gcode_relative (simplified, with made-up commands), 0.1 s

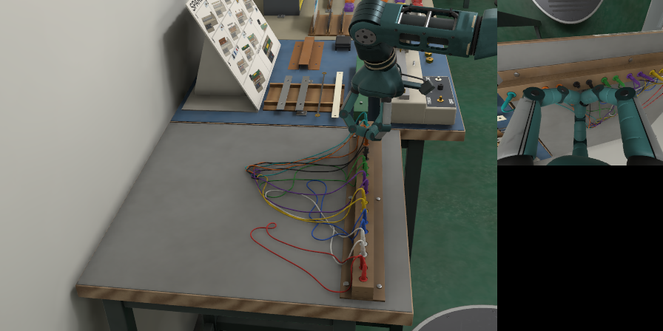R 359 -78 62, 14 19 -97, 54 81 24, 0, tips 0 -8 136, 8 5 135, -7 4 135. Base. Camera 389 979 677, 17 -82 -54, -99 -16 -6

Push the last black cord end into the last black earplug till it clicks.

G91 G1 X0.1 Y0.8 Z-1.6 A-1.0 B1.0 C0.2 S4.4
